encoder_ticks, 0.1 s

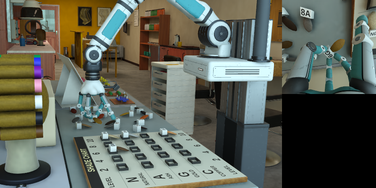R joints -6 46 99 0 35 -24, 603 55 80, 0 0 -100, 86 51 0, 28, tips 0 -21 145, 100 -32 140, 13 18 145, -12 18 145, -100 -33 140. Torso joints 835. Base. Camera 684 1478 433, -19 -96 -18, -98 19 2
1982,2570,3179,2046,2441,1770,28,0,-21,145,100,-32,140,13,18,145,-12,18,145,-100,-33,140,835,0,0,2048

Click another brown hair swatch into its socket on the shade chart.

1916,2528,3251,2045,2410,1707,13,0,6,126,99,-32,140,-3,-3,130,3,-3,130,-96,-32,142,835,0,0,2048
